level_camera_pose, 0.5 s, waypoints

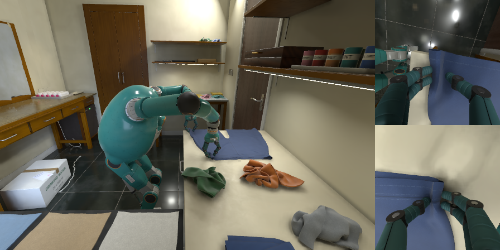R 148 529 895, 0 100 0, -97 0 -25, 20, tips 0 -22 146, 12 16 147, -12 14 147. L 32 529 1276, 0 100 1, 99 0 17, 24, tips 0 24 145, 12 -18 146, -12 -18 146. Base. Camera 1347, 0 36 93, 100 -1 0
R537632474500600500403500475020t500500500i500500500m500500500 L508632569500600501599500517024t500500500i500500500m500500500 B500500500

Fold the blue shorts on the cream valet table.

R537633474499600500403499475010t500501500i500490500m500488499 L508633569499600501599501517019t500502501i500508500m500507500
